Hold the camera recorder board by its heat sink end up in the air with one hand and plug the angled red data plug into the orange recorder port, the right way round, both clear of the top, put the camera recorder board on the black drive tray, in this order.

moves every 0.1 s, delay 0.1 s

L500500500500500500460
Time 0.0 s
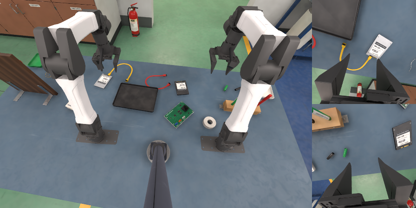C561 R586633369499600501400499506075 L439638378501600498400501506075

L509501499499498502460
L524503498499495504460
L538505497499492507480
L548506497500490508500
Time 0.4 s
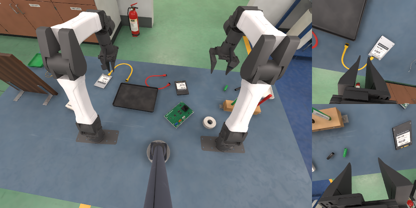C561 R586633369499600501400499506075 L445638377498600498400498502019

L551506497502489508500
L553505496504488508500
L554504495505487507500
L556504495507487506500
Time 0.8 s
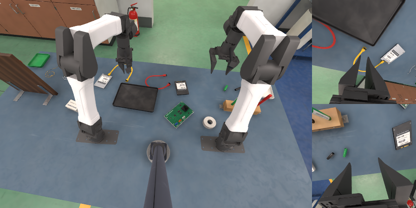C561 R586633369499600502400498506075 L467640375488599502402488485019

L556504494508487505500
L557504494509487505500
L557503496510486503500
L557503498511485502500
